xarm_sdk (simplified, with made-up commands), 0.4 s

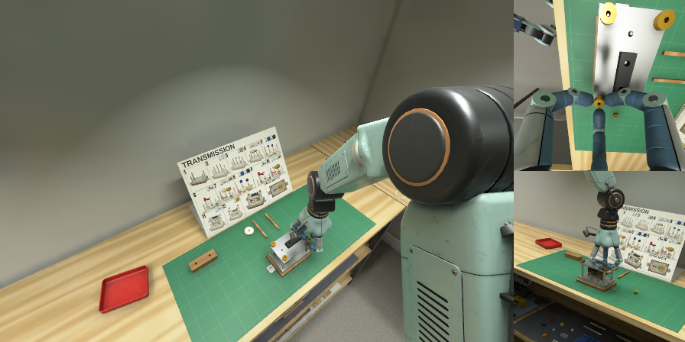R 421 -10 92, 0 0 -100, 100 7 0, 19, tips 0 -18 133, 15 9 133, -15 8 133. Base. Camera 57 201 724, 75 -8 -66, -11 -99 0
arm.set_servo_cartesian([421.4, -9.5, 91.5, 179.8, 0.0, 93.9])
arm.set_gripper_position(113)
arm.move_thumb(0.0, -17.8, 132.9)
arm.move_index(15.1, 8.8, 132.8)
arm.move_middle(-15.0, 8.4, 132.6)
base.move(0.0, 0.0, 0.0)

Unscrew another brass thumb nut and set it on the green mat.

arm.set_servo_cartesian([421.3, -9.8, 91.6, 179.8, 0.0, 38.2])
arm.move_index(14.9, 8.8, 132.9)
arm.move_middle(-14.7, 8.2, 132.8)
base.move(-0.3, 0.0, 0.0)
